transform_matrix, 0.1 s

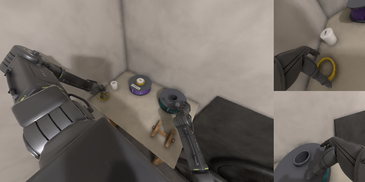R 588 71 89, 49 64 -60, 81 -58 4, 60, tips 13 -11 103, 13 88 104, 5 37 63, -8 34 56, -18 33 50. L 316 584 47, 0 0 -100, -67 -74 0, 81, tips 13 11 103, 20 -88 105, 5 -89 105, -8 -34 56, -18 -33 50. Base. Camera 112 53 669, 49 42 -76, 65 -76 0
right matrix: 0.323 0.812 0.486 0.588 0.502 -0.582 0.640 0.071 0.802 0.037 -0.596 0.089; gripper: 0.060; thumb: 0.013 -0.011 0.103; index: 0.013 0.088 0.104; middle: 0.005 0.037 0.063; ring: -0.008 0.034 0.056; little: -0.018 0.033 0.050
left matrix: 0.743 -0.669 -0.003 0.316 -0.669 -0.743 0.001 0.584 -0.003 0.001 -1.000 0.047; gripper: 0.081; thumb: 0.013 0.011 0.103; index: 0.020 -0.088 0.105; middle: 0.005 -0.089 0.105; ring: -0.008 -0.034 0.056; little: -0.018 -0.033 0.050
base: 0.000 0.000 0.000

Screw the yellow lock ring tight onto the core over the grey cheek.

right gripper: 0.061; thumb: 0.013 -0.010 0.104; index: 0.013 0.089 0.104; ring: -0.008 0.034 0.055
left matrix: 0.743 -0.669 -0.003 0.315 -0.669 -0.743 0.001 0.586 -0.003 0.001 -1.000 0.044; thumb: 0.013 0.010 0.103; index: 0.020 -0.090 0.104
